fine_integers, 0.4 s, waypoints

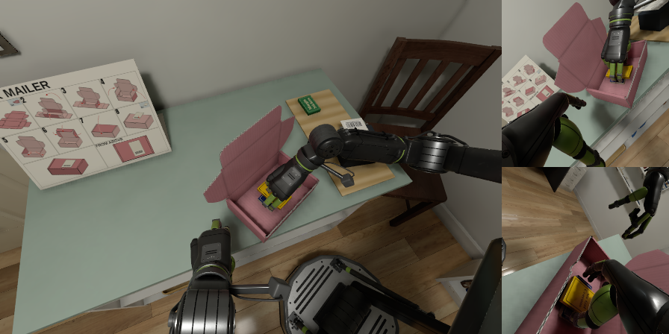R 468 -9 843, 22 -1 -98, 0 100 -1, 68, tips 15 6 124, 24 91 126, 7 88 125, -10 40 63, -22 39 57. L 440 218 935, 0 0 -100, -81 58 0, 96, tips 15 13 123, 24 -104 125, 6 -106 126, -10 -40 66, -22 -39 60. Base. Camera 344 233 1471, 35 -35 -87, -71 -71 0
46823,-918,84328,-68,29234,-103,6844,1483,643,12441,2374,9126,12570,665,8847,12526,-1026,4033,6303,-2170,3947,5712,43971,21790,93458,14330,-27910,47,9600,1536,1260,12290,2372,-10364,12502,631,-10645,12582,-969,-3996,6603,-2159,-3934,5969,0,0,0

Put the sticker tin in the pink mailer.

46809,-2585,91695,1435,29277,-82,7244,1509,351,12441,2377,9094,12572,665,8995,12526,-996,4053,6577,-2068,3912,5899,43908,21745,93532,14334,-27915,34,9600,1542,1259,12296,2364,-10549,12459,638,-10666,12578,-975,-3997,6651,-2146,-3934,5963,1,23,2
